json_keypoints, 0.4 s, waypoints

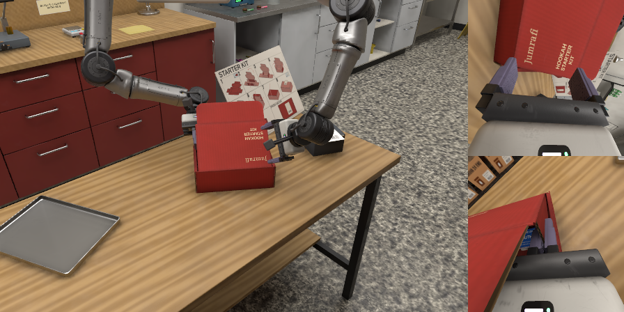R 301 59 115, 87 14 -47, 12 -99 -7, 2. L 366 290 160, -52 -62 -59, -60 -22 77, 92. Base. Camera 1359 240 740, -84 -5 -53, -6 100 0
{"right": {"points": [196.1, 42.5, 171.7, 299.4, 70.0, 116.1, 302.1, 47.9, 114.6]}, "left": {"points": [428.3, 364.4, 230.7, 332.4, 277.4, 202.8, 400.0, 302.4, 117.1]}, "base": [0.0, 0.0, 0.000]}

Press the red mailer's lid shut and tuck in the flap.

{"right": {"points": [196.3, 42.0, 171.4, 299.6, 68.5, 115.5, 302.0, 48.7, 114.1]}, "left": {"points": [473.2, 288.4, 188.0, 363.1, 216.1, 173.9, 424.7, 227.2, 81.0]}}
